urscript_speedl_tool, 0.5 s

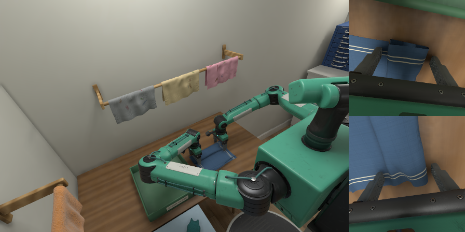R 201 931 854, 0 100 0, -46 0 89, 89. L 17 932 758, 0 100 1, -46 -1 89, 92. Base. Camera 1730, -8 60 80, 99 13 0

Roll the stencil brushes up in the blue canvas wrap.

speedl(in_tool([0.000, 0.001, 0.006, 0.00, 0.00, 0.00]), a=5) # right
rq_move(49) # right
speedl(in_tool([0.000, 0.001, 0.006, 0.00, 0.00, 0.00]), a=5) # left
rq_move(43) # left
set_base([0.000, 0.000, 0.000])
